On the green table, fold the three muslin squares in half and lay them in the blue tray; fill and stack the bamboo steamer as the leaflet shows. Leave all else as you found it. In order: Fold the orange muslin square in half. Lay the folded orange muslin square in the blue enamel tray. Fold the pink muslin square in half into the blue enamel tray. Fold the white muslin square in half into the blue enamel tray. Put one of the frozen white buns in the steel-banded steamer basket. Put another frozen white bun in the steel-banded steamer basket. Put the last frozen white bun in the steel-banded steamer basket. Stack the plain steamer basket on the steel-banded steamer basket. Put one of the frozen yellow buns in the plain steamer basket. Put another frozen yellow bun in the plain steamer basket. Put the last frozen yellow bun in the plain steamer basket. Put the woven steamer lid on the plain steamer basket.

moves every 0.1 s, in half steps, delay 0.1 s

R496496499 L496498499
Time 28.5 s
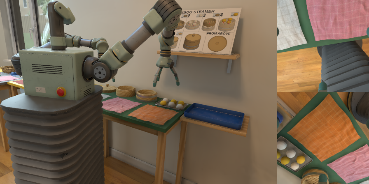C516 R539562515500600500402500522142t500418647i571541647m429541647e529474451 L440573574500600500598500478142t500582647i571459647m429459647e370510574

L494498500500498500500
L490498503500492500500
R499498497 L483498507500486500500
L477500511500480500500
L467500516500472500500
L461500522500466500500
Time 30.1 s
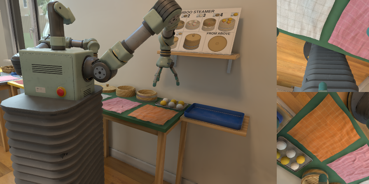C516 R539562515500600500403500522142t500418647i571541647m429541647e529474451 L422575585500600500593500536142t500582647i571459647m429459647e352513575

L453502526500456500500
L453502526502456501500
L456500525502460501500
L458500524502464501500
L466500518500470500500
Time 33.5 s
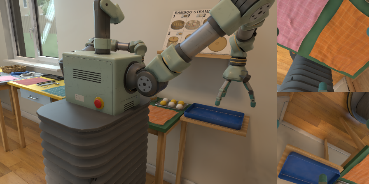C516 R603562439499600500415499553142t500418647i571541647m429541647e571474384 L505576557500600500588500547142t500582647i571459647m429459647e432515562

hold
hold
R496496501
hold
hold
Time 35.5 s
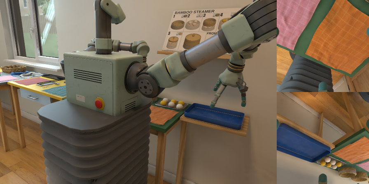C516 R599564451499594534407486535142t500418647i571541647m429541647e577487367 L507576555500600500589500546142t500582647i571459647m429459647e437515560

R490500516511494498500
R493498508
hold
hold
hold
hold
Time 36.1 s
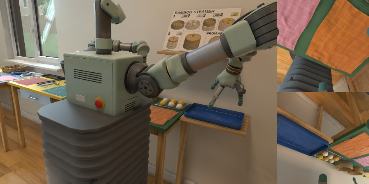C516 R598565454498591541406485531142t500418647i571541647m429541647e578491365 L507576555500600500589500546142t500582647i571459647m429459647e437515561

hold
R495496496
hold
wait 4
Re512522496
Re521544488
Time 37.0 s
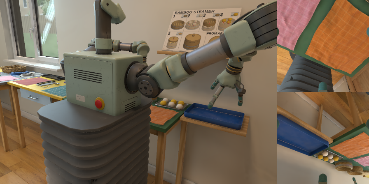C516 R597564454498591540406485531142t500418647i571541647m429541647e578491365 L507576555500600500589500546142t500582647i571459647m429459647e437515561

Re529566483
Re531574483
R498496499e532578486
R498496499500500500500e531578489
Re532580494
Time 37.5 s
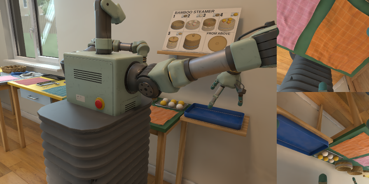C516 R597564454498591541406484531142t500418647i571541647m429541647e582502362 L507576555500600500589500546142t500582647i571459647m429459647e437515560

Re530576500
Re527572501
Re526570505
Re525566508
Re523564508
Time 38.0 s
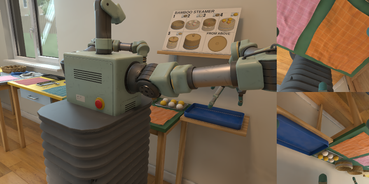C516 R598564454498591541406484531142t500418647i571541647m429541647e587516361 L507576555500600500589500546142t500582647i571459647m429459647e437515561

Re520556509
Re519550513
Rt500502500i498499500m502499500e515540512
R492498504498496499500t500511500i491495500m509495500
R490498509499492497500t500512500i490494500m510494500
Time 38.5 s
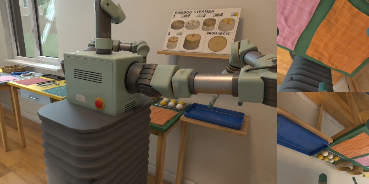C516 R597564454498591541406484531142t500420647i569540647m431540647e590526362 L507576555500600500589500546142t500582647i571459647m429459647e437515561

R485500520497484497500t500510499i491495499m509495499
R480502529498478495500t500507499i491495499m509495499
R474506540496468492500t500505500i490494500m510494500
R469508548494462492500t500505500i495497500m505497500e551568587
R466508556493456489500t500506500i496498500m504498500e554568603
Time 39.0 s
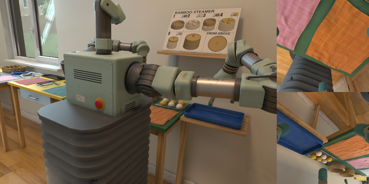C516 R594565459495592538402488518109t500435646i553531647m447531647e594532368 L507576555500600500589500546142t500582647i571459647m429459647e437515560

R463508559493456489500t500500501i497498500m503498500e548564607
R463508559493454489500t500508501i483490499m517490499
R460506560493454489500t500503500i499500500m501500500
R460506560493454489500t500503499
R460506560493454489500
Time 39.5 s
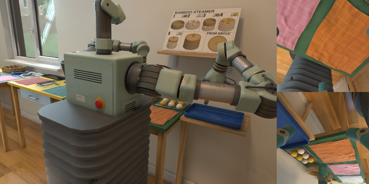C516 R588567470491594532401494489091t500442647i545526647m455526647e603543387 L507576556500600500589500546142t500582647i571459647m429459647e437515560

R463506559493454489500
R463508559493454489500
R463508559495454490500i501500500m499500500
R460508560495454490500
R462506561495454490500
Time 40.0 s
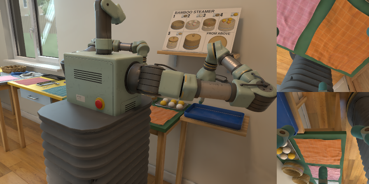C516 R581569481489596525409500459099t500442646i550529647m450529647e606545406 L507576556500600500589500546142t500582647i571459647m429459647e437515560

R460506560493454489500
R462508561493454489500
R461508559493454489500
R461508559493454489500
R461508559493454489500
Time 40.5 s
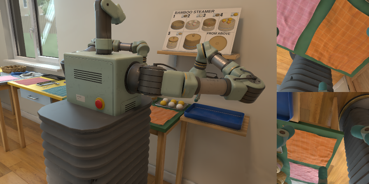C516 R574571493489598517425503433099t500442646i550529647m450529647e606544423 L507576556500600500589500546142t500582647i571459647m429459647e437515560

R460508560493454489500
R460508560495454490500
R462508561495454490500
R463506559495454490500
R461508559493454489500
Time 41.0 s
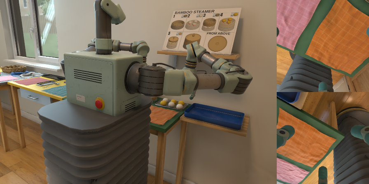C516 R567574504492599509449504414099t500442646i550529647m450529647e603540439 L507576556500600500589500546142t500582647i571459647m429459647e437515560

R461506559493454489500
R461508559493454489500
R461508559495454490500
R465508553494458492500
R469506548496462492500
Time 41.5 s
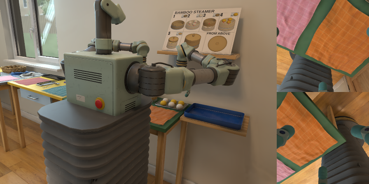C516 R560576515497600503478502402099t500442646i550529647m450529647e598535454 L507576556500600500589500546142t500582647i571459647m429459647e437515560

R474504538496470494500
R480502529498476495500
hold
R493500508
hold
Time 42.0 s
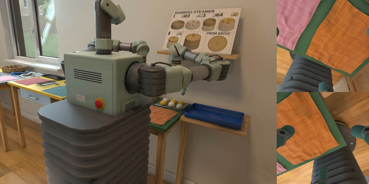C516 R556577522500600500496500400099t500442646i550529647m450529647e592532463 L507576556500600500589500546142t500582647i571459647m429459647e437515560

hold
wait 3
Rt500507500i494497500m506497500 L499500497t500493500i494503500m506503500
R499502497t500512500i489494500m510494500 L499502497t500488500i489506500m511506500
R499506497t500511500m510494500 L497506497t500489500i490506500m510506500
R499510497t500507500i490494500m510494500 L497510497t500491500i491506500m509506500
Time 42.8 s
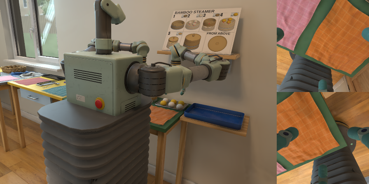C516 R556577522500600500497500400083t500451646i543525647m457525647e592532464 L507576556500600500589500546129t500573647i563464647m437464647e437515560

R497512497t500510500i491494500m510494500 L496512499t500494500i491506500m509506500
R497516497499500497500t500507499i491494498m509495498 L496516499t500495500i490506500m510505500
R497518497t500502500i498499500m502499500 L497520497502500501500t500495500i490505500m510505500
R497522497t500503500i496498500m504498500 L497524497t500493500i490505500m510505500
R497526497t500514497i484491495m517490495 L497528497501500503500t500492500i490505500m510506500
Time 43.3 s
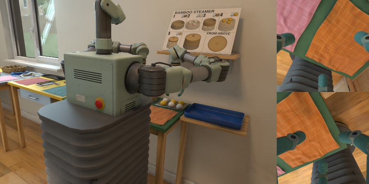C516 R556580522501600500496500400061t500460646i533519646m467519646e592533464 L507579555500600500589500546100t500562647i549472647m451472647e437517561

R499530497t500502500i499500500m501500500 L495530496t500492500i490506500m510506500
R499534496499500497500t500498501 L495534496t500492500i490506500m510506500
R499536496 L495536496501500503500t500492500i491505500m509505500
R499538497i504502501m496502501 L495540496t500492500i495503500m505503500
R497538497 L495540496t500489500i497502500m503502500
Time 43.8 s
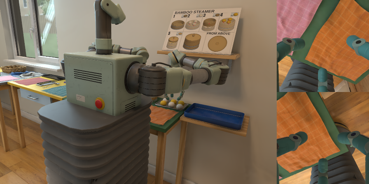C516 R556587522502600499496499400056t500463646i531518646m469518646e592537464 L506586555498600501589501546070t500549647i534480647m466480647e437520562

R497540497499500497500 L495540496502498501500t500492500
R498540495 L493540496t500493499i488507497m512507497
R499538497 L493542496502498501500i499501500m501501500
R498538495499500497500 L493542496501500503500t500493498i494503498m506504498
R498538495 L495542496501500503500t500498500i505497501m495497501
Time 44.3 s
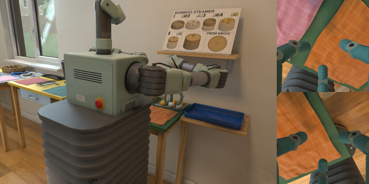C516 R556595521503600498496498400057t500463647i532518646m468518646e592542464 L505594555498600502588501547052t500538646i528484646m472484646e437525562

R497538497 L495540496
R499540497499500497500 L495540496502500501500
R499540497 L495540496
R499540497 L495540496501500503500
R498540495 L495540496
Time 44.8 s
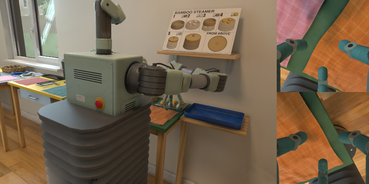C516 R555603521504600497496497400057t500463647i532518646m468518646e592546464 L505602554496600502588502547057t500537646i532482647m468482647e438530563

R497536497499498497500 L495538496501500503500
R499534496 L495536496
R499530497 L495532496
R499528497 L495530496502498501500
R499524497 L497524497
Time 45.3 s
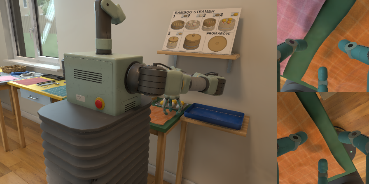C516 R555610521505600497497497400057t500463647i532518646m468518646e591551464 L504610554495600503588503547057t500537646i532482647m468482647e439535563

R499522497 L497522497
R499518497501502498500 L497518497
R499514497 L497516497
R499510497 L496510499
R499506497 L496508499
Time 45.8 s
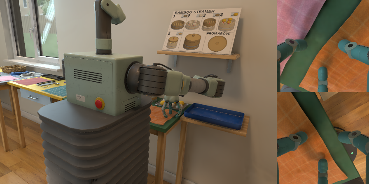C516 R555614521506600497497497400057t500463647i532518646m468518646e591554464 L503614554495600503588503547057t500537646i532482647m468482647e439538563

R499504497
hold
hold
L499498497
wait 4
L501498496
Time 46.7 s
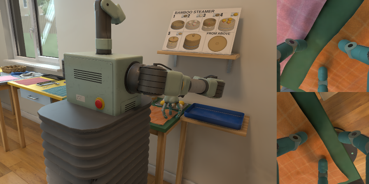C516 R555615520506600497496497400057t500463647i532518646m468518646e590554464 L503615554495600503588503547057t500537646i532482647m468482647e439538563

hold
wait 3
R501498498
R501500498 L499500497
R501504498 L499502497
R499506497 L499506497
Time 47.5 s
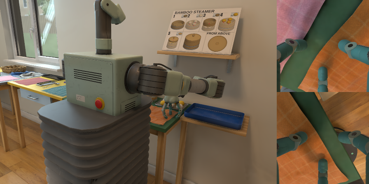C516 R556615520506600497496497400057t500463647i532518646m468518646e590554464 L503616554495600503588503547057t500537646i532482647m468482647e439539563

R499506497 L499506497
R498506499
L501502498
hold
hold
